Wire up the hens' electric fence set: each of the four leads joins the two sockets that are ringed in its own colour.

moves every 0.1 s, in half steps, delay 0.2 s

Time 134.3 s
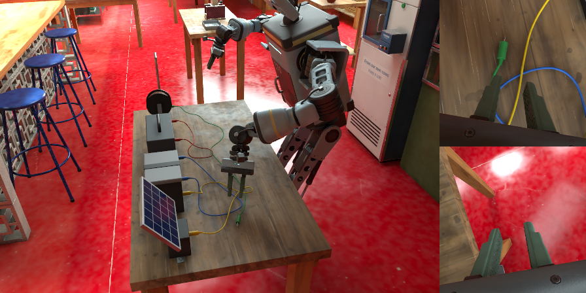C531 R477683766457590498495500600030e563635814 L509709501489585449402500521030e584628525

L506500481
hold
hold
hold
hold
L500500502
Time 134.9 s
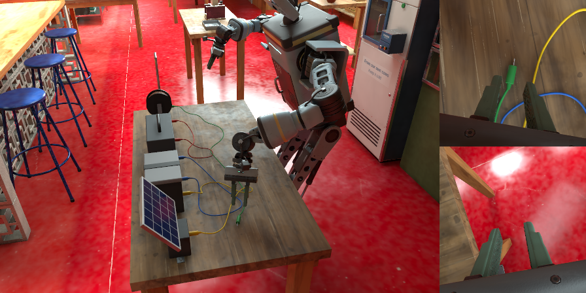C531 R477683766457590498495500600030e563635814 L512709493491585448402500518030e586629525

hold
L500500502
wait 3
L498518489
L496536479
L497544477
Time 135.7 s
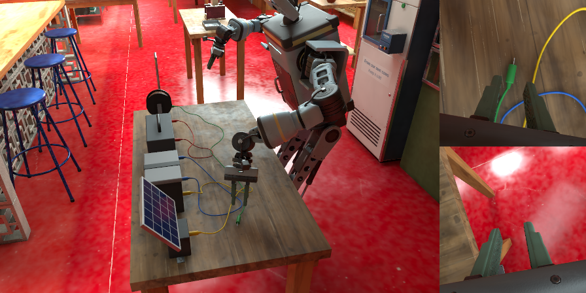C531 R477683766457590498495500600030e562635814 L512710493490585448402500518030e586629525

L497540483
L500536492
L501528496500502502470
L498518498e489500502
L500508498500500500500
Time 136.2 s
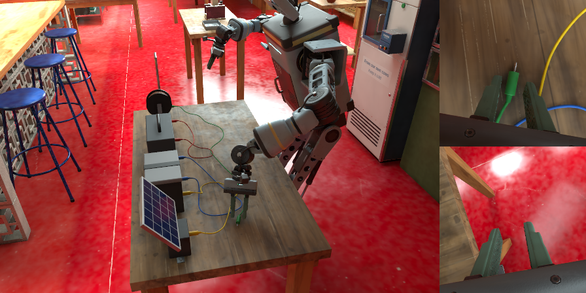C531 R477683766457590498495500600030e562635814 L511720488491585448402500518030e580632526

hold
hold
hold
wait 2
L498468502
L496434507500502500500
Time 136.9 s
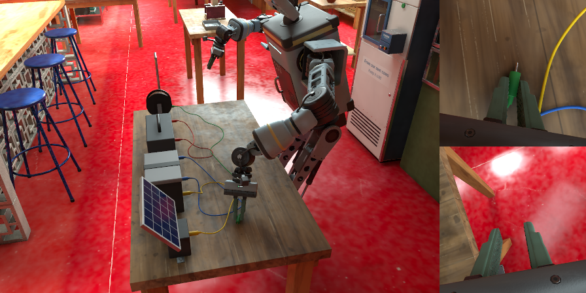C531 R477683766457590498495500600030e562635814 L511722488490585448402500519012e579632526

L486416530500510500500
L474422556500518500500
L459444579500526500500
L450470594498532500500e487488502
L448486604498534500500e471488504
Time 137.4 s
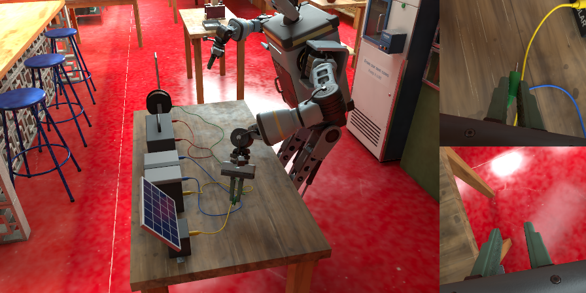C531 R477683766457590498495500600030e563635814 L507705497485585449404499528012e585628525

L448488604500534500500e466490505
L448490604500534500500e460492508
L448490604500534498500e457492510
L448490604502534498500e452492513
L448490604502536500500e445490517
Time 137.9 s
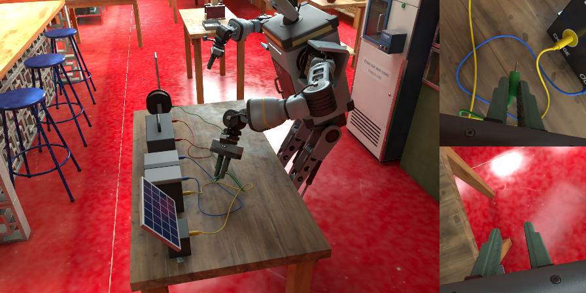C531 R477683766457590498495500600030e562635814 L493700525470584456418500557012e578625526

L448490606500536500500
L448488604500534500500
L448490604500534500500
L450490604500534500500e439490530
L448488606502534500500e438486534
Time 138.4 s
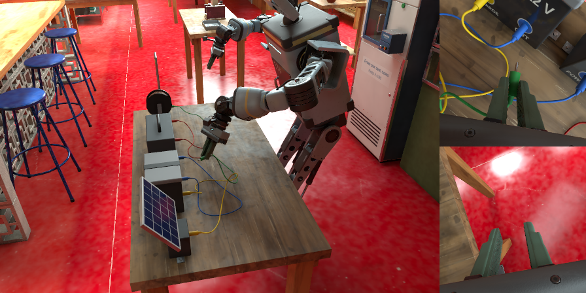C531 R477683766457590498495500600030e562635814 L479697553458585468440500580012e564623531

L448488606502534500500e439488537
L450490602500534500500e441492541
L454490597500532500500e444494542
L461490580500526500500e456496536
L472494558500520500500e468498528
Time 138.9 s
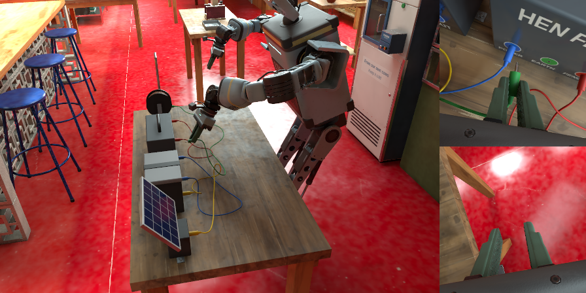C531 R477683766457590498495500600030e562635814 L465694581450585483469500595012e547621541

L483494531
L496498509502504500500
hold
hold
L500500500
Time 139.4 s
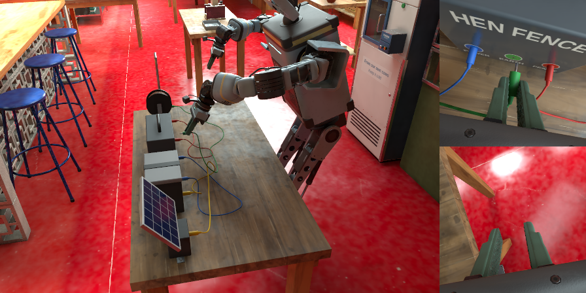C531 R477683766457590498495500600030e562635814 L460693592448585490481500598012e539620547

hold
L498516500
L496540499
L494560499
L494566499e485532513
L490560498
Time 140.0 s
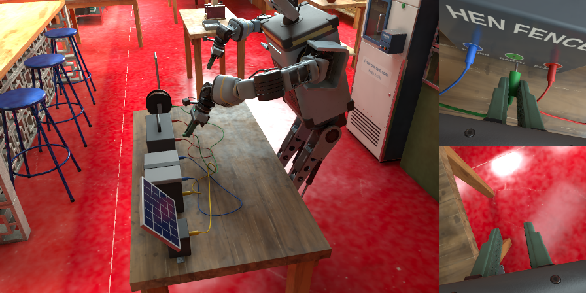C531 R477683766457590498495500600030e563635814 L459697592448585490481500598012e539622547

L482542496
L478526498
L480510496
L484502497
L484500497
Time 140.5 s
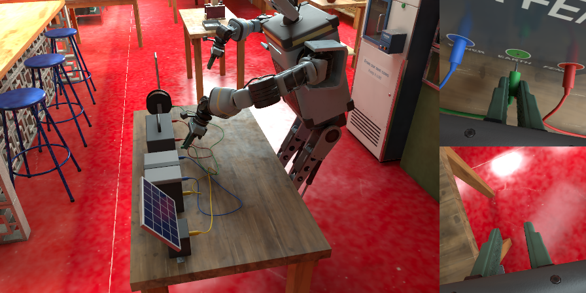C531 R477683766457590498495500600030e562635814 L455711591448585490481500598012e535629551

L482500498
L476498497499502504500
L470496496
L466494495499502506500
L462494494
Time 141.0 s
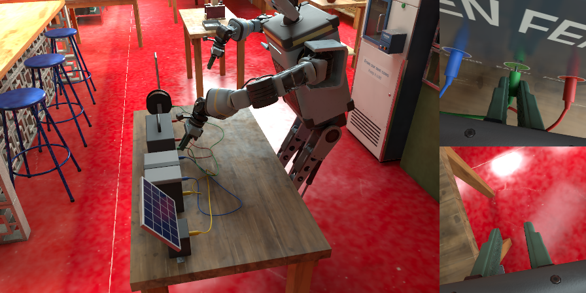C531 R477683766457590498495500600030e562635814 L451711590448585490481500598012e533630553

hold
hold
L474494497500502508500
hold
hold
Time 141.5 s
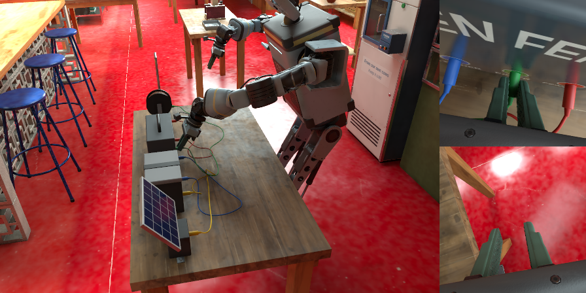C531 R477683766456590498495500600030e562635814 L450711589449585489481501598012e532631554

L484496499499500504500e497494504
L493498503500500502500e498492502
L499498504500498502500
L501500504
L503500505502500500500
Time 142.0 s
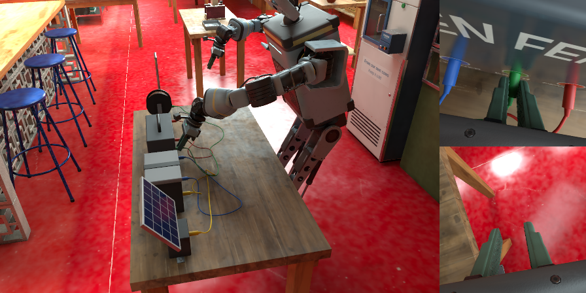C531 R477683766457590498495500600030e563635814 L449711589449585490481501598012e532630554

hold
hold
L503500505500500500518
hold
hold
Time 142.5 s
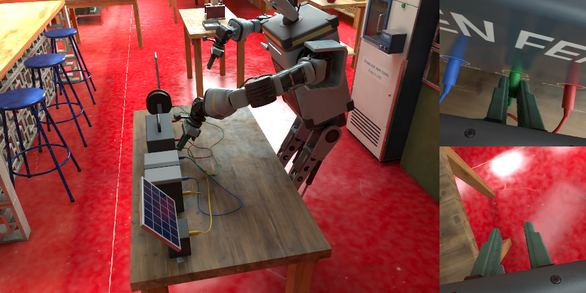C531 R477683766457590498495500600030e562635814 L449711589448585489480500598012e532630554

hold
L502494498
L516474501
L534450505
L552434507
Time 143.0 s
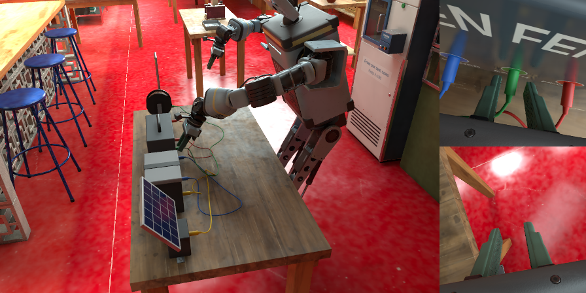C531 R477683766457590498495500600030e563635814 L450711590448585489480500598030e533630553

L565428503500500498500e540454463
L576434497e549454459
L582442488e558464457
L586458471501500496500
L585468454
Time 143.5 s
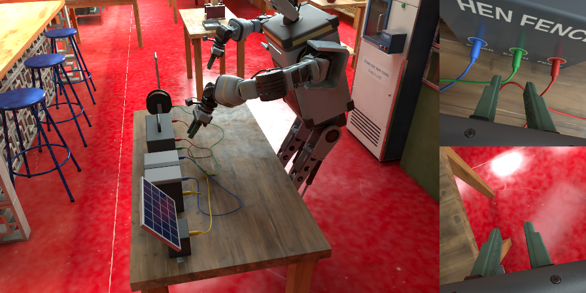C531 R477683766457590498495500600030e563635814 L465694591448585490480500598030e542620545

L584482440501500496500
L579486433501500494500
L574490429e606506459
L573494425499500496500
L571494423499500494500
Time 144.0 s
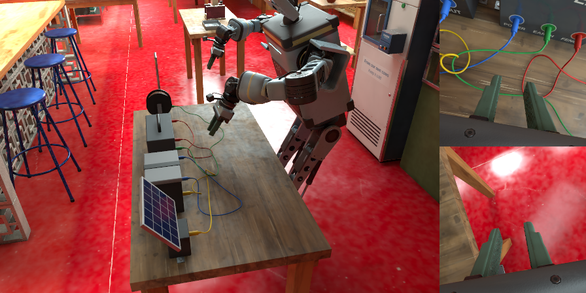C531 R477683766457590498495500600030e563635814 L487686578451586491481499598030e566618531

L569496422501498494500
L567496424501498496500
L569498424501500496500
L568496426501500494500
L563496429
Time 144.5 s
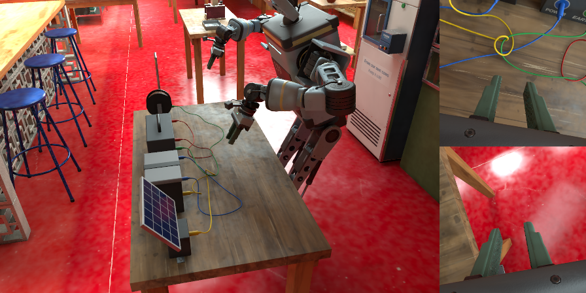C531 R477683766457590498495500600030e563635814 L506684558454588491480500598030e597625525

L550498443501500496500
L535498458
L517498477e523516509
L506500493
hold
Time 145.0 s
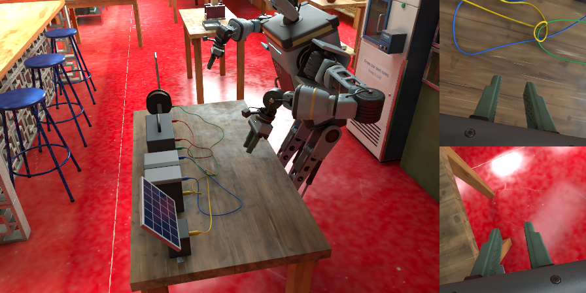C531 R477683766457590498495500600030e563635814 L521683541457590492480499598030e620633528

hold
hold
hold
hold
hold
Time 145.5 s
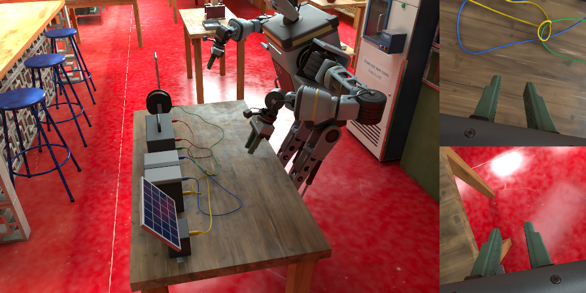C531 R477683766457590498495500600030e562635814 L522683540457590491480500598030e620635529

hold
hold
hold
hold
hold
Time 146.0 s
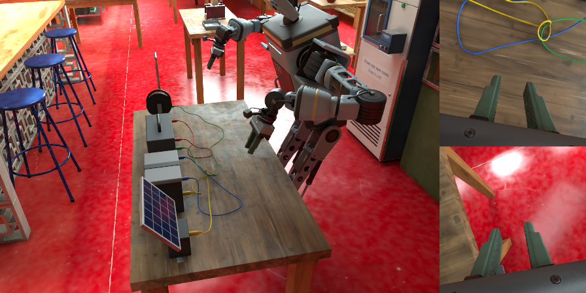C531 R477683766457590498495500600030e562635814 L522683540457590491480500598030e620635529

done
